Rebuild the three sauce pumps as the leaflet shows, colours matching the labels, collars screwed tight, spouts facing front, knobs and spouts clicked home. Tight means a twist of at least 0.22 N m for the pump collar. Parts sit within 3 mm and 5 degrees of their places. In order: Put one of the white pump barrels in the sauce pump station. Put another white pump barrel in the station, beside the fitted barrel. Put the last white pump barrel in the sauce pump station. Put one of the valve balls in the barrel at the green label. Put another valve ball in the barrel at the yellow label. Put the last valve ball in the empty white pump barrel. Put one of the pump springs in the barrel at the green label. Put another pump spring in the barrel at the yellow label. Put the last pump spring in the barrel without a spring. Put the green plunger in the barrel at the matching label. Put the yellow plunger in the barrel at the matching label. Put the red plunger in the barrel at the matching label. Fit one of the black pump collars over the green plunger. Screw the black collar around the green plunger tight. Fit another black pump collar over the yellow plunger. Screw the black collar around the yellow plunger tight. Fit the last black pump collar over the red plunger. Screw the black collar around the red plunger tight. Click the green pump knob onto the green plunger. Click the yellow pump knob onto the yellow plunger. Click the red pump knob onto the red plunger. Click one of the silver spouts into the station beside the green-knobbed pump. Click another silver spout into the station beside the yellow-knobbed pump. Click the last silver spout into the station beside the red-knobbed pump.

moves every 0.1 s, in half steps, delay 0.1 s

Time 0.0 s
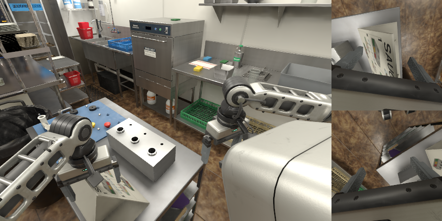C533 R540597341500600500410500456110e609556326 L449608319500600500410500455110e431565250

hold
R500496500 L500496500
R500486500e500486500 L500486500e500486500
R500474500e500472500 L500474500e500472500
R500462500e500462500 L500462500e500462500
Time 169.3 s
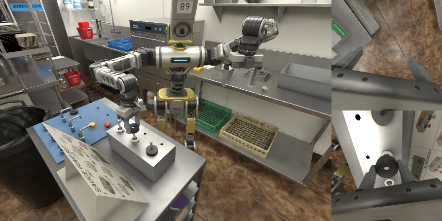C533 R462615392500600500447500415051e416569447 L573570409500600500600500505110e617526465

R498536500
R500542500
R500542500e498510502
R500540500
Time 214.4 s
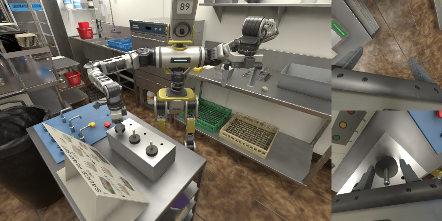C533 R440630410500600500464500593061e399575468 L573570409500600500600500505110e617526465

R500500500500392500500
R500500500500392500500
R500500500500392500500
R500500500500392500500e498494502
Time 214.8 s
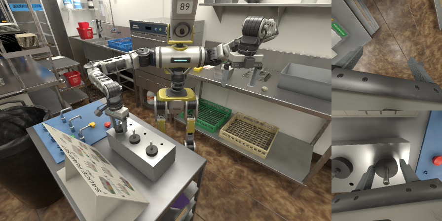C533 R440630410500600500408500540061e399576468 L573570409500600500600500505110e617526465

R500500500500392500500
R500500500500392500500
R500500500500392500500
R500500500500392500500
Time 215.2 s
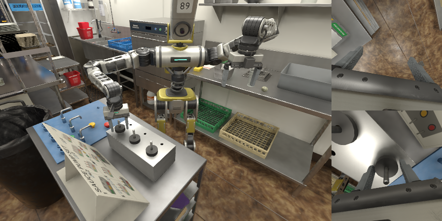C533 R440630410500600500408500462061e399575468 L573570409500600500600500505110e617525465

R500500500500392500500
R500500500500392500500
R500500500500392500500e500490498
R500500500500392500500
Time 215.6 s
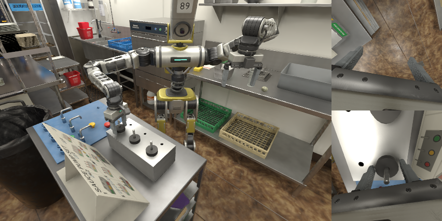C533 R441630410500600500463500407061e399575468 L573570409500600500600500505110e617525465

R500498500500392500500
R500500500502392500500
R500500500502392500500
R500500500500392500500
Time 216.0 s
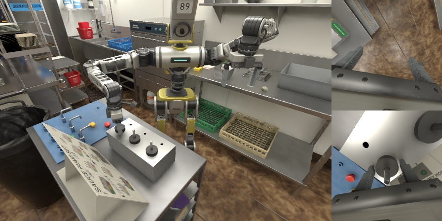C533 R440630410500600501540501409061e398574468 L573570409500600500600500505110e617526465

R500500500500392500500
R500500500500392500500
R500500500500392500500
R500500500500392500500
